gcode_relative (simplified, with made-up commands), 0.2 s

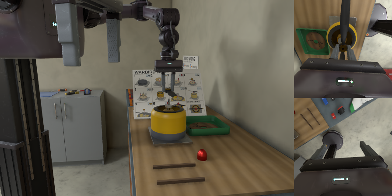R 420 -291 370, 0 0 -100, 0 -100 0, 110. L 420 262 227, 0 0 -100, -93 -38 0, 25. Base. Camera 592 -578 374, -29 93 -21, 95 30 -1

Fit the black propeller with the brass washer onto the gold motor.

T2 G91 G1 X2.9 Y5.0 Z-11.7 A0.0 B0.0 C0.0 S10.2
